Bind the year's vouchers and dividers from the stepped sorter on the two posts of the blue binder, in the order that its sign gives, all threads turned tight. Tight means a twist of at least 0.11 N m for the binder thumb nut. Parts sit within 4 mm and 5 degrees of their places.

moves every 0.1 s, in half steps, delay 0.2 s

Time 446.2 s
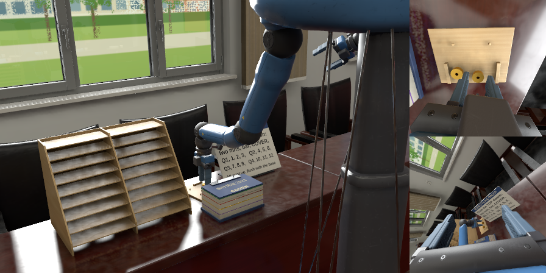C517 R621560685426551544566569530094e665596615 L495684656500600500450500587036e535605589

L500510500
L500504500
hold
L500498500500500500485
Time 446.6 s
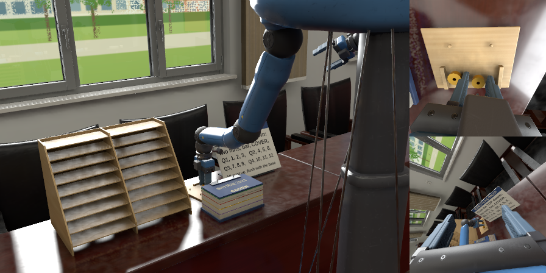C517 R621560685426551544566569530094e665596615 L495688656500600500450500586036e534605590

hold
hold
hold
hold
hold
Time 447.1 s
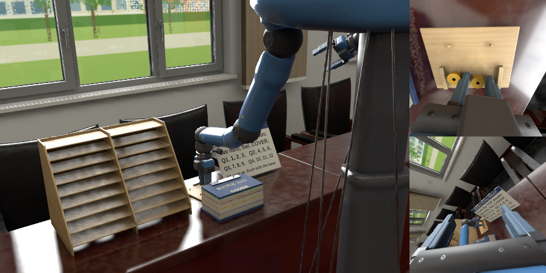C517 R622560685426551544566569530094e665596615 L495687656500600500450500587025e534604590

hold
L500500500500500500494
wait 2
L500484500
L500466498
L501458496500498500500
L501458494500492500500
